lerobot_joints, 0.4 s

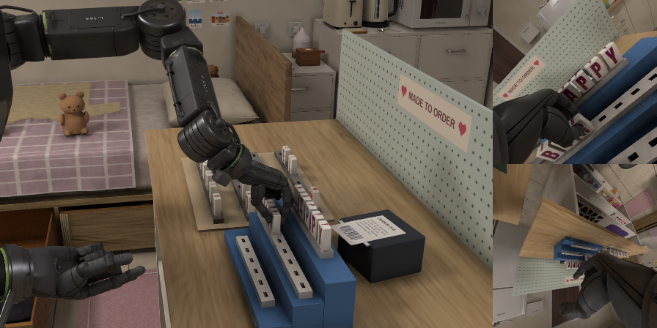R joints 32 101 -64 130 -113 -18 50, 449 -298 226, 94 22 26, 2 71 -71, 29, tips 12 11 104, 12 68 105, 5 37 62, -9 34 56, -18 33 50. L joints 96 21 -120 93 45 -70 110, 600 92 101, 15 5 -99, -94 -32 -16, 7, tips 12 -30 103, 20 -49 105, 5 -50 104, -9 -36 47, -19 -35 43. Torso joints 768. Base. Camera 650 -930 627, -9 92 -38, 99 10 1
{"right_j1.pos": 31.7, "right_j2.pos": 101.1, "right_j3.pos": -64.4, "right_j4.pos": 130.3, "right_j5.pos": -112.9, "right_j6.pos": -17.6, "right_j7.pos": 49.8, "right_grip.pos": 36, "right_thumb_x.pos": 12.3, "right_thumb_y.pos": 10.8, "right_thumb_z.pos": 104.3, "right_index_x.pos": 12.5, "right_index_y.pos": 67.8, "right_index_z.pos": 105.4, "right_middle_x.pos": 5.3, "right_middle_y.pos": 36.8, "right_middle_z.pos": 62.4, "right_ring_x.pos": -8.5, "right_ring_y.pos": 33.9, "right_ring_z.pos": 55.5, "right_little_x.pos": -18.3, "right_little_y.pos": 32.8, "right_little_z.pos": 50.2, "left_j1.pos": 95.8, "left_j2.pos": 21.2, "left_j3.pos": -119.8, "left_j4.pos": 93.3, "left_j5.pos": 44.6, "left_j6.pos": -69.9, "left_j7.pos": 109.5, "left_grip.pos": 8, "left_thumb_x.pos": 12.3, "left_thumb_y.pos": -29.8, "left_thumb_z.pos": 102.9, "left_index_x.pos": 20.0, "left_index_y.pos": -48.9, "left_index_z.pos": 105.3, "left_middle_x.pos": 5.1, "left_middle_y.pos": -49.6, "left_middle_z.pos": 104.1, "left_ring_x.pos": -8.6, "left_ring_y.pos": -36.1, "left_ring_z.pos": 47.2, "left_little_x.pos": -18.6, "left_little_y.pos": -35.0, "left_little_z.pos": 43.2, "t1.pos": 767.6, "forward.pos": 0.0, "left.pos": 0.0, "turn_left.pos": 0.0}

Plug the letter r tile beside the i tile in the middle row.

{"right_j1.pos": 31.8, "right_j2.pos": 101.2, "right_j3.pos": -64.1, "right_j4.pos": 130.5, "right_j5.pos": -112.9, "right_j6.pos": -17.3, "right_j7.pos": 50.2, "right_grip.pos": 36, "right_thumb_x.pos": 12.4, "right_thumb_y.pos": 10.8, "right_thumb_z.pos": 104.3, "right_index_x.pos": 12.5, "right_index_y.pos": 67.9, "right_index_z.pos": 105.4, "right_middle_x.pos": 5.3, "right_middle_y.pos": 36.9, "right_middle_z.pos": 61.7, "right_ring_x.pos": -8.6, "right_ring_y.pos": 34.0, "right_ring_z.pos": 55.1, "right_little_x.pos": -18.2, "right_little_y.pos": 32.8, "right_little_z.pos": 50.2, "left_j1.pos": 96.5, "left_j2.pos": 21.8, "left_j3.pos": -119.1, "left_j4.pos": 93.9, "left_j5.pos": 46.0, "left_j6.pos": -70.4, "left_j7.pos": 108.2, "left_grip.pos": 0, "left_thumb_x.pos": 19.9, "left_thumb_y.pos": -71.9, "left_thumb_z.pos": 72.1, "left_index_x.pos": 14.3, "left_index_y.pos": -22.5, "left_index_z.pos": 91.0, "left_middle_x.pos": 3.6, "left_middle_y.pos": -25.9, "left_middle_z.pos": 89.3, "left_ring_x.pos": -8.7, "left_ring_y.pos": -36.3, "left_ring_z.pos": 47.6, "left_little_x.pos": -18.3, "left_little_y.pos": -35.0, "left_little_z.pos": 43.3, "t1.pos": 766.3, "forward.pos": 0.0, "left.pos": 0.1, "turn_left.pos": 0.0}
